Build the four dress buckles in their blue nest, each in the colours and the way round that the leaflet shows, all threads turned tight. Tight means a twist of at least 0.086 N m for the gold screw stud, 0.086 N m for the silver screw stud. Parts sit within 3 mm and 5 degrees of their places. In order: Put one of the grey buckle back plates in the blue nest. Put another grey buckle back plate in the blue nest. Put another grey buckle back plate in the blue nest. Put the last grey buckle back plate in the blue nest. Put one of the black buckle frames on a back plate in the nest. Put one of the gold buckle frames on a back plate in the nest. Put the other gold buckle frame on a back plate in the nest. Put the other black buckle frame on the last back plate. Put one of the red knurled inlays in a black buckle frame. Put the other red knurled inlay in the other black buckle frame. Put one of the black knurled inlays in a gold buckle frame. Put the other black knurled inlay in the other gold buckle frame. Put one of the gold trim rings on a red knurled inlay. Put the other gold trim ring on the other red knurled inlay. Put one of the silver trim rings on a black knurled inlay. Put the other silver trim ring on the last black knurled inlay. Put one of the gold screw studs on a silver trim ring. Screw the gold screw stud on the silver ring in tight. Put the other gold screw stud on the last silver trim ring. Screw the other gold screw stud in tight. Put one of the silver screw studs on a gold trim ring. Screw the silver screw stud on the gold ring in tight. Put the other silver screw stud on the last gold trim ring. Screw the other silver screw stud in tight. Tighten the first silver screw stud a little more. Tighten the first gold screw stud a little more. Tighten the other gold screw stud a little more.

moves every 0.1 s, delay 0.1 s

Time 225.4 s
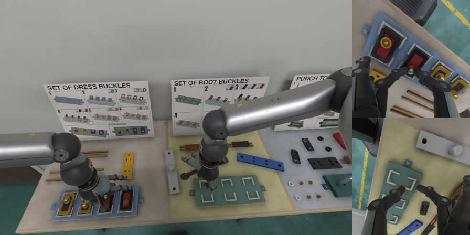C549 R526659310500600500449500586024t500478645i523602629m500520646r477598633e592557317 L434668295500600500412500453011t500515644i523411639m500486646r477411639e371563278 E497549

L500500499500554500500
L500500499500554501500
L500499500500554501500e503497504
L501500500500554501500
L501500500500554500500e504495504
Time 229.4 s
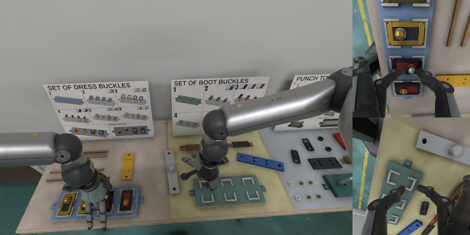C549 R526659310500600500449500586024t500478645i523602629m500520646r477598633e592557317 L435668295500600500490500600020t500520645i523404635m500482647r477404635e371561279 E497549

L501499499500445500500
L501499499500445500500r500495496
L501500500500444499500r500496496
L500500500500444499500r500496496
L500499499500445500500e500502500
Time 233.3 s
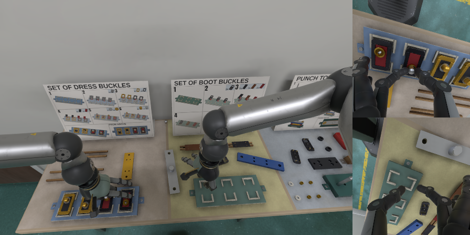C549 R526659310500600500449500586024t500478645i523602629m500520646r477598633e592557317 L434668295500600500401500486011t500516645i523410639m500487646r477408637e371564278 E497549

L501499498500556501500
L501500499500555501500
L500500499500555501500e502497503
L500499499500556501500
L500499499500555500500
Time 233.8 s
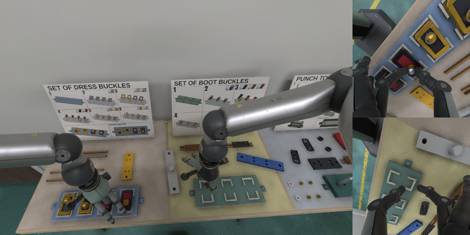C549 R526660310500600500449500586024t500478645i523602629m500520646r477598633e592558317 L435669295500600500430500572011t500516645i523411639m500487646r477411639e371563279 E497549

L500499499499555500500e502494503
L500499499500555501500
L501500499500556501500
L501500499500556501500
L500499499500556500500e501494502
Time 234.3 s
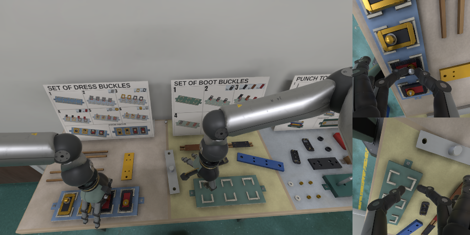C549 R526660310500600500449500586024t500478645i523602629m500520646r477598633e592558317 L434669295500600500536500593011t500516645i523411639m500487646r477411639e372561280 E497549

L500499499500555500500
L500500500500556501500
L500500500500556501500
L501499500500556500500e501494503
L501499500500555500500
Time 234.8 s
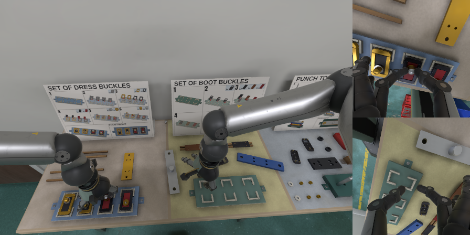C549 R526660310500600500449500586024t500478645i523602629m500520646r477598633e592558317 L434669295500600500599500516011t500515645i523411639m500487646r477411639e372559281 E497549

L500500500500553501500
L501500500500544500500
L501499499500531500500
L500499499500517500500
hold
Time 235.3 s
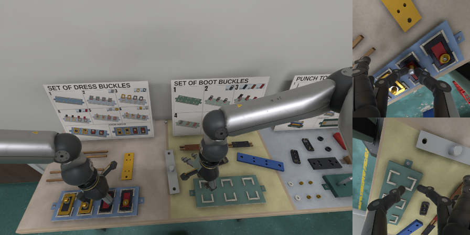C549 R526660310500600500449500586024t500478645i523602629m500520646r477598633e592557317 L434669295500600500577500436011t500515645i523411639m500487646r477411639e373557282 E497549

hold
hold
L501500499500501500500t500498499m500503499e503498503
Lt500501500m500501500
L501499499500492500500m500499500
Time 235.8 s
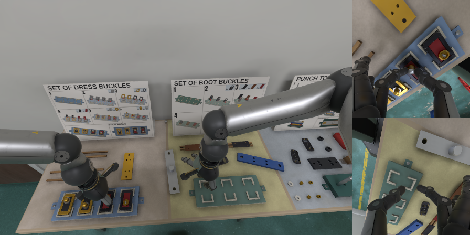C549 R526660310500600500449500586024t500478645i523602629m500520646r477598633e592557317 L434669295500600500573500431011t500516645i523411639m500486646r477411639e373556282 E497549

L500499499501478500500t500501500
L500499499501464500500t500501500m500499500
L500499499500454500500t500502500m500499500
L500500499500450499500t500504500m500497500e500502499
L501500499500448499500t500503500
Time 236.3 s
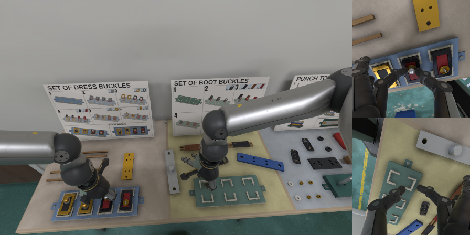C549 R526660310500600500449500586024t500478645i523602629m500520646r477598633e592557317 L434669295500600500599500483015t500518645i523411639m500485647r477411639e372558281 E497549

L501499499500448500500i500495497r500495497
L501499499500448500500i500491494r500491493
L501499498500448500500i500490493m500499500r500490492
L501499498501448500500i500492494r500492493e500503500
L501499499501448500500i500494495r500494495
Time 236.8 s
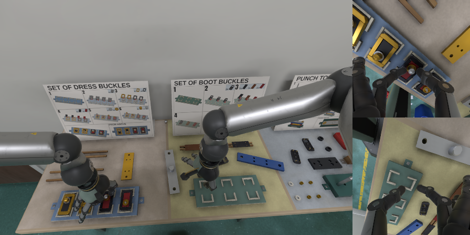C549 R526659310500600500449500586024t500478645i523602629m500520646r477598633e592557317 L434669295500600500570500572020t500520645i523402633m500482647r477402633e372560280 E497549

L501500499500448499500
L500500499500448499500e501503499
L500499499500448500500r500499499
L501499499500448500500
L501499499500448499500
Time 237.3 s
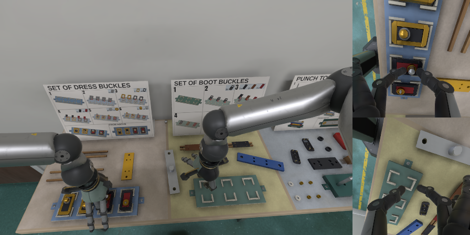C549 R526660310500600500449500586024t500478645i523602629m500520646r477598633e592557317 L434669295500600500480500598021t500520645i523398629m500482647r477398629e371561279 E497549

L501499500500448499500e500502499
L501499499500447500500
L501499500500448500500
L501500499500449500500
L500499499500448500500e499502499
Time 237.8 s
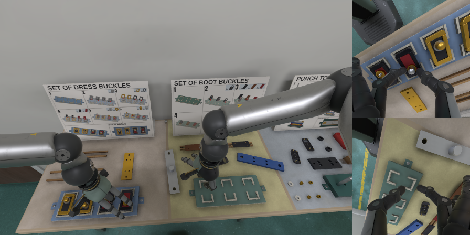C549 R526660310500600500449500586024t500478645i523602629m500520646r477598633e592557317 L434669295500600499408500538021t500520645i523398629m500482647r477398629e371563278 E497549

L501499499501448500500
L501499500501448500500
L501500499500448499500e499503498
L500499500500448499500
L500499500501448500500
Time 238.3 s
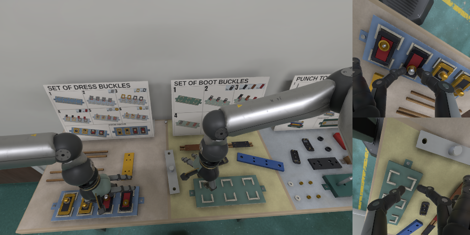C549 R526660310500600500449500586024t500478645i523602629m500520646r477598633e592558317 L435669295500600499417500445021t500520645i523398629m500482647r477398629e371565277 E497549

L500499499501449500500
L500499499500451499500e499501498
L500499499500459499500
L500499500500470500500
L501500499500484500500
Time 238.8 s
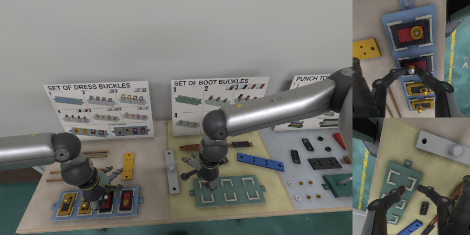C549 R526660310500600500449500586024t500478645i523602629m500520646r477598633e592558317 L434669295500600500487500401021t500520645i523398629m500482647r477398629e370567276 E497549

hold
hold
hold
L500498499500502500500t500496500m500504500
L501497499500503500500t500494500m500505500
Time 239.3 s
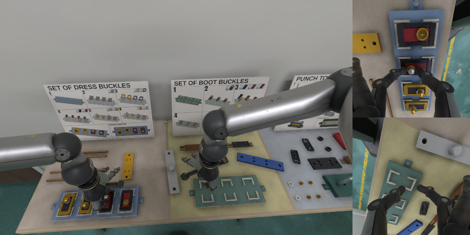C549 R526660310500600500449500586024t500478645i523602629m500520646r477598633e592558317 L434669295500600500496500400021t500520645i523398629m500482647r477398629e370567276 E497549

L501498499m500505500
Lt500494500m500505500
Lt500499500m500503500
Lt500496498i500501501m500505498r500501501
Lt500496498i500506505m500506497r500503503
L500499499500502500500t500494498m500508497r500504504
L501499499500512500500i500506505m500507498r500505504
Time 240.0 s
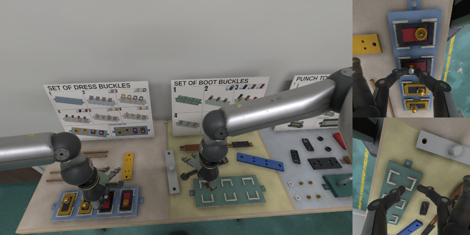C549 R526660310500600500449500586024t500478645i523602629m500520646r477598633e592558317 L434669295501600500494500400011t500516645i523399631m500487647r477399630e370567275 E497549

L501499499500524501500i500506505r500506505
L501499499500538501500i500506504r500506505e502496505
L501499499500549500500i500503502r500507505
L501499499500554500500
L501500499500555501500i500502501r500502501e502496505
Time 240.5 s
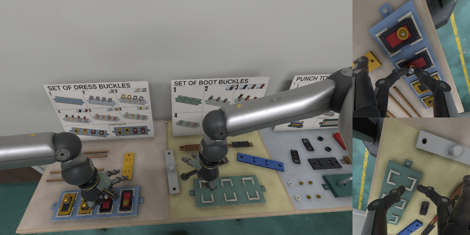C549 R526660310500600500449500586024t500478645i523602629m500520646r477598633e592558317 L434669295500600499443500418011t500515645i523408638m500487647r477407637e370566276 E497549

L501500499500556501500i500503502r500502501
L501499499500555500500
L501499499500555500500
L501500499500555501500e502496505
L501500498500555501500
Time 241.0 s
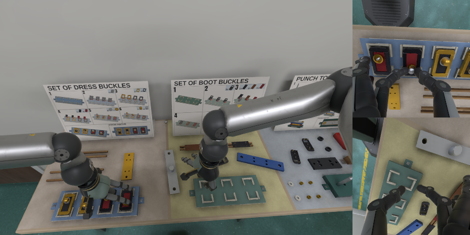C549 R526660310500600500449500586024t500478645i523602629m500520646r477598633e592558317 L434668295500600500400500507011t500515645i523411639m500487647r477411639e370565277 E497549

L501499498500555501500
L501499499500555501500e502496504
L500500499500555501500
L500500499500556501500
L500500499500556501500e503495504
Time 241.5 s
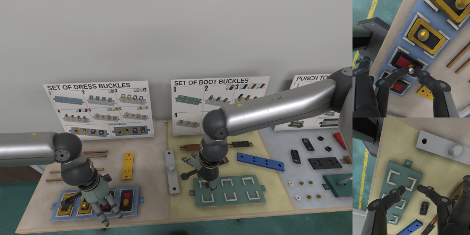C549 R526659310500600500449500586024t500478645i523602629m500520646r477598633e592557317 L434668295500600500454500589010t500515645i523411639m500487647r477411639e371562279 E497549

L500500499500556501500
L500499499500555500500
L500500499500556500500
L500500499500554501500e503496504
L500499500500555501500
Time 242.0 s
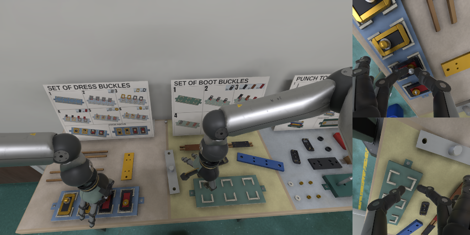C549 R526660310500600500449500586024t500478645i523602629m500520646r477598633e592557317 L434669295500600500554500584010t500515645i523411639m500487647r477411639e371561279 E497549

L500500500500556501500
L500500500500556501500e502495504
L500499500500555500500
L501500500500555500500
L501500499500553501500e503496505
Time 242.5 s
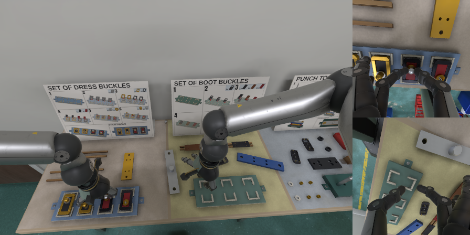C549 R526660310500600500449500586024t500478645i523602629m500520646r477598633e592558317 L434669295500600500600500496011t500515645i523411639m500487647r477411639e372558281 E497549

L501499499500543501500
L501499500500532500500
L501500500500517500500
L500500499500506500500
hold
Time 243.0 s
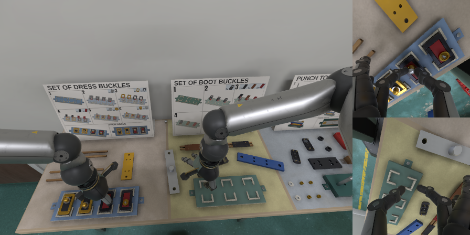C549 R526659310500600500449500586024t500478645i523602629m500520646r477598633e592557317 L434668295500600500575500433010t500515645i523411639m500487647r477411639e373556282 E497549

hold
L500500499500501500500t500496499m500506498
L500499499500500500500t500499499m500502499
L500499499500490500500t500501500m500499500
L500500499500477500500e500500501
